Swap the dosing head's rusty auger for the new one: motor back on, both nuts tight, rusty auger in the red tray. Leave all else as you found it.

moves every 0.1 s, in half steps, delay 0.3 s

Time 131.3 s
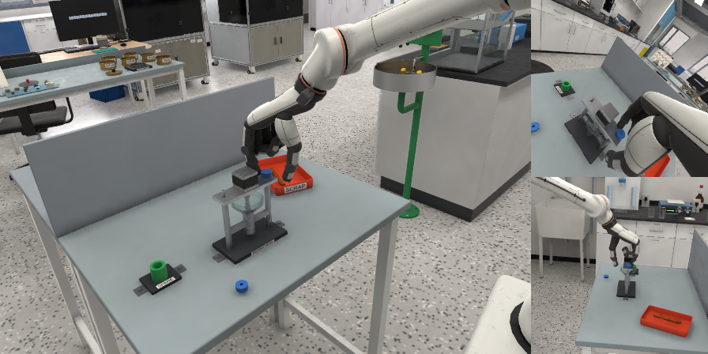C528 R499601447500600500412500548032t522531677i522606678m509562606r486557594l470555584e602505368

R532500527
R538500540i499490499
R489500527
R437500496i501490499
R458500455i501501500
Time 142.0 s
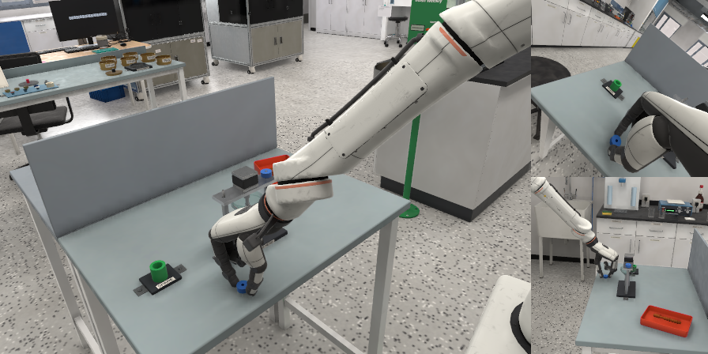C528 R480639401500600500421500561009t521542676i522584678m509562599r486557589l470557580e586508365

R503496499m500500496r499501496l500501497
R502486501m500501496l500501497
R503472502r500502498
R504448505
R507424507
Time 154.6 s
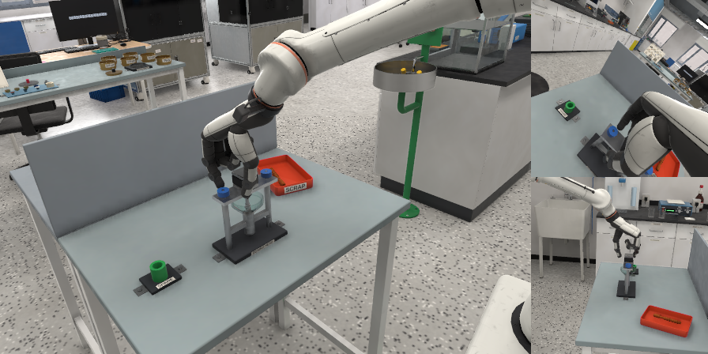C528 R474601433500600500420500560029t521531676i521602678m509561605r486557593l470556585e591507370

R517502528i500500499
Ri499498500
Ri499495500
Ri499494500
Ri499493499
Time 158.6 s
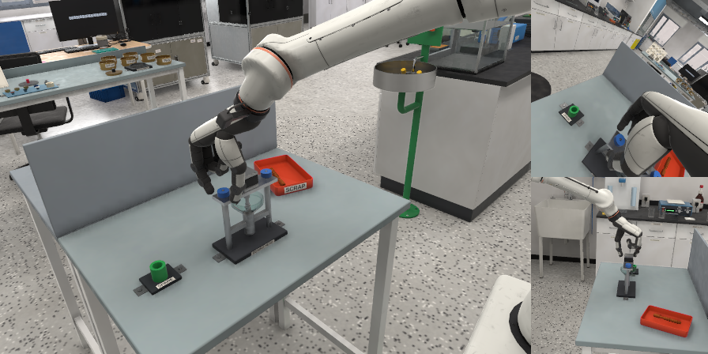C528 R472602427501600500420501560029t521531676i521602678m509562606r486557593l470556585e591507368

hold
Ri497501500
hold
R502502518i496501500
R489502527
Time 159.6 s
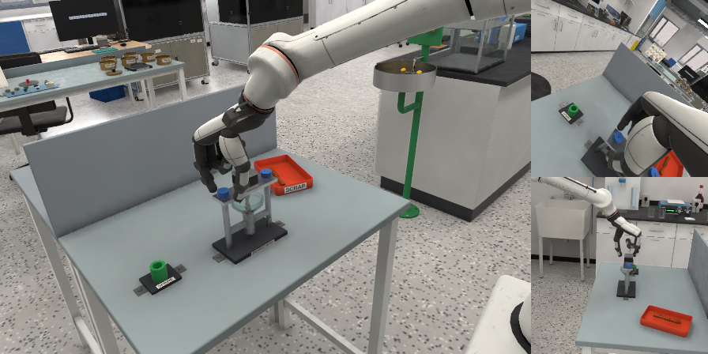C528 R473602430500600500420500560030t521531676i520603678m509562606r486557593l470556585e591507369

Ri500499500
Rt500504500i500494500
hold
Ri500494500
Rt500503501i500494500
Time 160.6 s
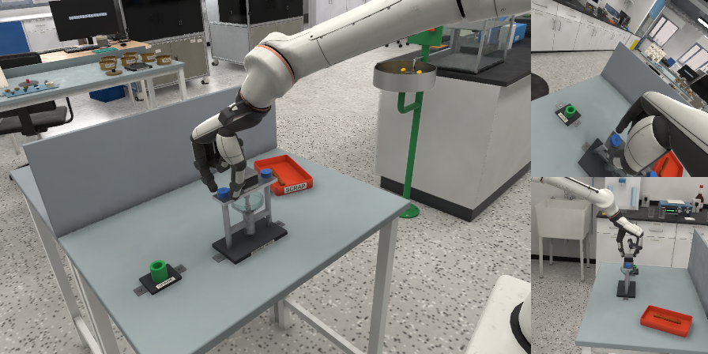C528 R472602432500600500420500560020t522536677i522593678m509562606r486557593l470556585e590507370

Rt500506500i500498500
Rt500501499i500497499
Rt500510497i501488496m500500498r500500499l500500498
Rt501519494i503479493m500499495r500500496l500500496
Rt502525492i505473490r500500496l501500496
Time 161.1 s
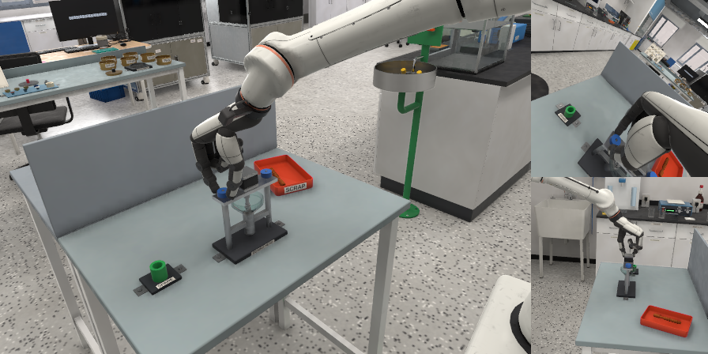C528 R472602432500600500420500560010t522544677i522587679m509562606r486557593l470556585e590507370

Rm500500495r500500496l501501496
Rm500500495r500500496l501501496
Rm500500496r500501496
Rm500500496r500501496l500501497
Rm500500496r500501496l500501497
R501498498500512500500m500500496r499501496l500501497
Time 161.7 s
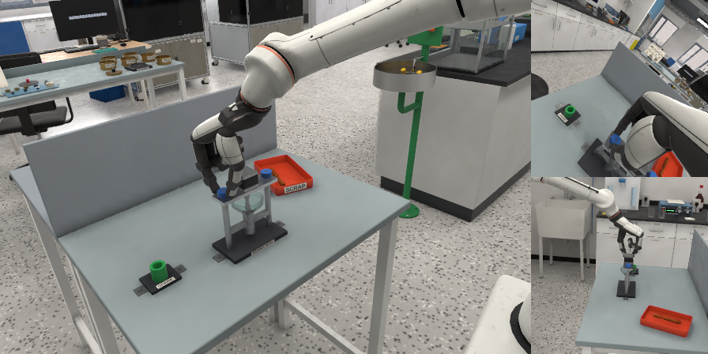C528 R472602432500600500420500560007t522545676i524585678m509562598r486557588l470556579e590507370

R502500497500532500500m500500496l500501497
R502500497500544500500m500501497r499502498
R501500498500548500500
R503500499501550498500t506524492m500502498r500502498l500501499
R503500499501552498500t509524493r500502498
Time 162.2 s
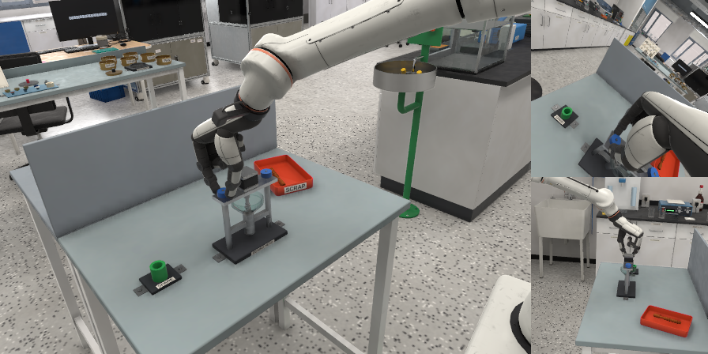C528 R472602432500600500427500569007t520545676i524585678m509562592r486558582l469558574e589507369

R503500499501542498500
Rt513524493
hold
R504498501500500500500
Rt515524493i501476491
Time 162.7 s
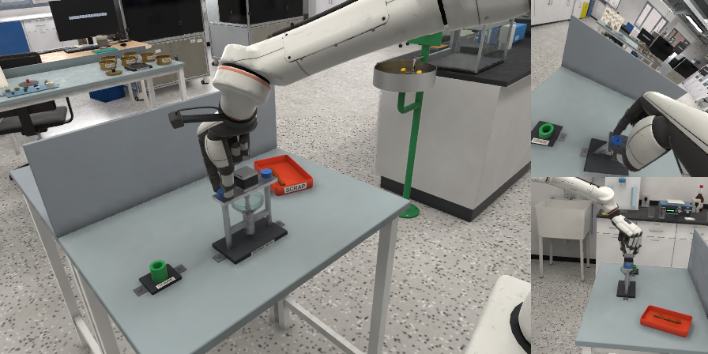C528 R472602432499600500463500593007t515546676i525584678m509564589r486561579l469560572e583509369

hold
R504498501500500500500
Rt515525492
Rt509515496i501485495
R503496499t501503499i500497499
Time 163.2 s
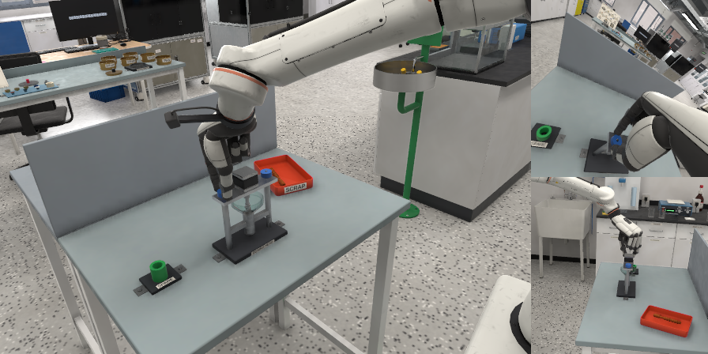C528 R472602432499600500464499593008t517545676i524585678m509564589r486561579l469560572e583509369

Rt499499500i500501500
Rt500499500i500501500
R504494501t501498500i500501500
Rt501498500i500502500
R504488501t502493500i499508499m500498504r500498503l501498503
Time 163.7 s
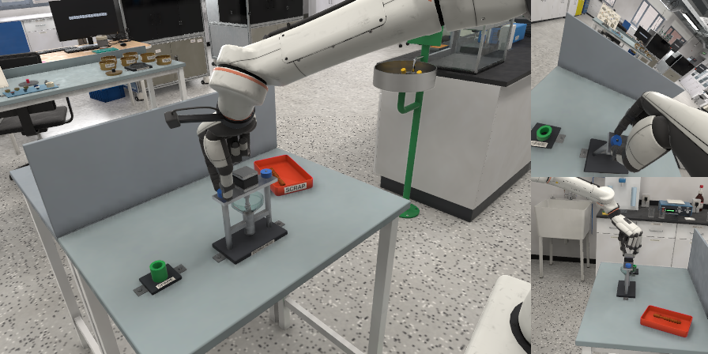C528 R472602432499600500464499593010t515544676i523586679m509564589r486561579l469560572e583509369

R503472499t503489500i498515499m500499506r500499505l500498504
R506454495501500503500t504492500i499511499m500499511r500496507l501497508
R517440485506500509500i499505500m499499510r500498509l500499505
R533436469512500515500m499500508l501500504
R548442450519500522500i500499500m500500503r500501505l501500502
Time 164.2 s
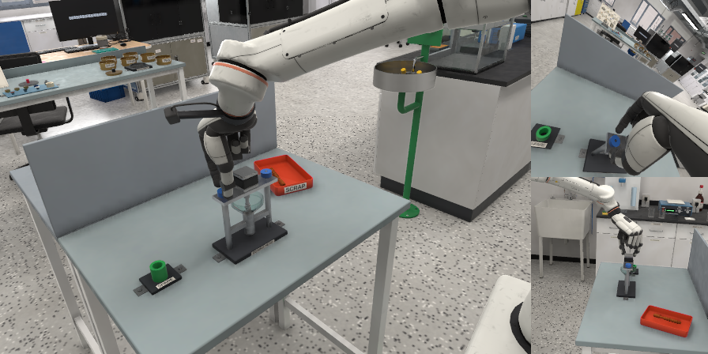C528 R472599432499600500465499594022t518536676i522596678m509563593r486559582l469558575e583509368

R555458441523500527500m500500503r500500503l501500502
R546472449519500522500l500500502
R532482466512500515500l500500502
R515494486r500500501
R507500497500500500500l501499501
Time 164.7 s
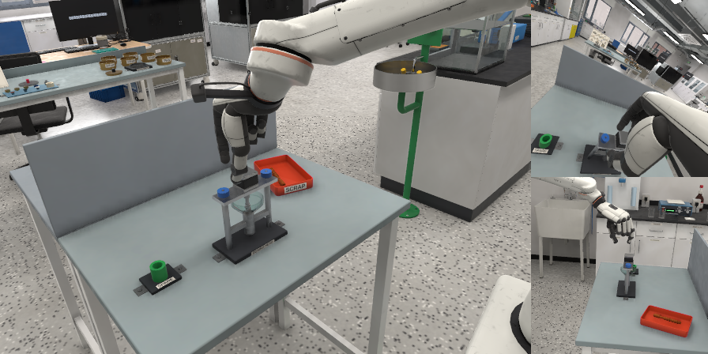C528 R480584423482597514466481592028t521532676i522601678m509562604r486557592l469556582e605504360

Rl501499501
R502500501
hold
hold
hold
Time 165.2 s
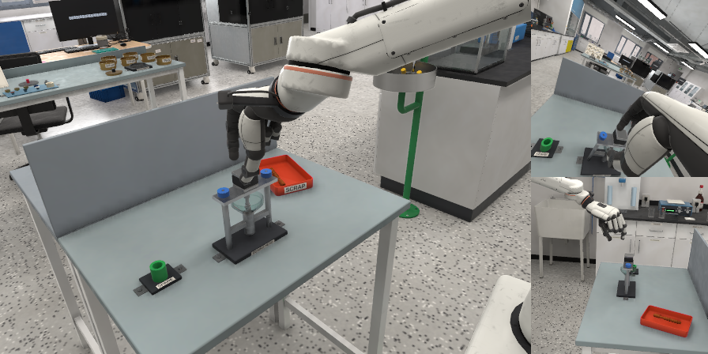C528 R484582418476595519468473591028t521532676i522601678m509561605r486557594l470556584e613503358

R501500503
hold
hold
hold
hold
hold
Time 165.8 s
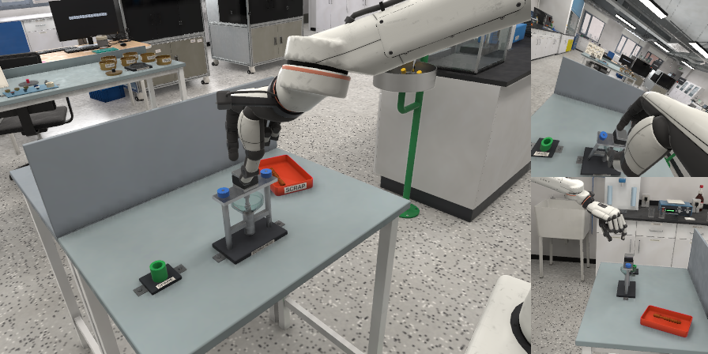C528 R484582418476595519468474591028t521532676i522601678m509561605r486557594l470555584e612503358

hold
hold
hold
hold
hold
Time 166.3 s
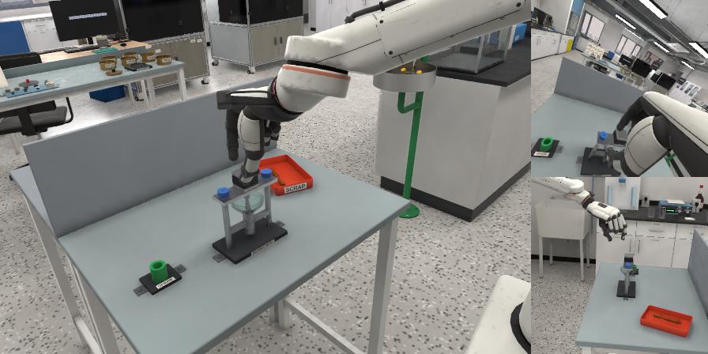C528 R484582418476595519468474591028t521532676i522601678m509561605r486557594l470555584e612503358

hold
hold
hold
hold
hold
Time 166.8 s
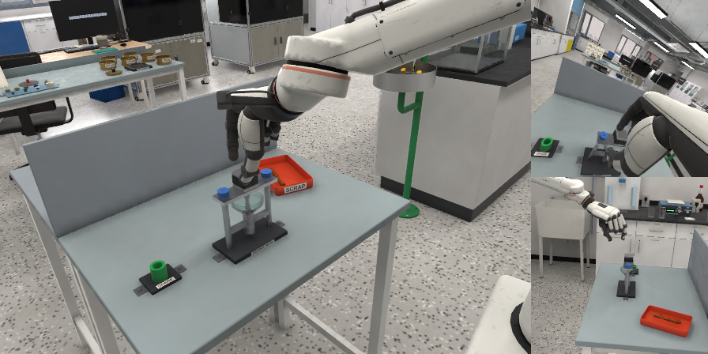C528 R484582418476595519468474591028t521532676i522601678m509561605r486557594l470555584e612503358

done
